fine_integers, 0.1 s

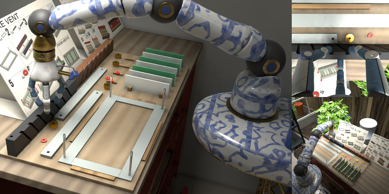R 650 209 71, 0 0 -100, 50 87 0, 42, tips 0 -34 147, 28 16 146, -18 11 148. Camera 147 1092 707, 19 -84 -51, -96 -28 9
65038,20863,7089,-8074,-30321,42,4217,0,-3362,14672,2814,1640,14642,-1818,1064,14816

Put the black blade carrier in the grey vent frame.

64998,20837,8628,-8145,-30303,35,2703,0,-3064,14589,2164,1840,14484,-718,404,14326
